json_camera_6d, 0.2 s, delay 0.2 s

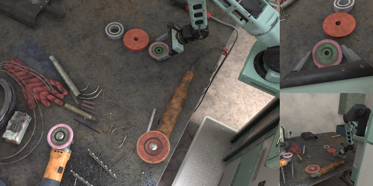R 93 -207 1290, -71 30 63, 1 -90 43, 95. Camera 1096, 1 -43 -90
{"arm": {"position": [0.093, -0.207, 1.290], "rotation": [-0.700, -0.312, -0.642, 0.006, -0.902, 0.432], "gripper": 0.095}}

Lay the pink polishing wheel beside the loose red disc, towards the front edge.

{"arm": {"position": [0.093, -0.204, 1.297], "rotation": [-0.701, -0.310, -0.642, 0.007, -0.903, 0.429], "gripper": 0.110}}
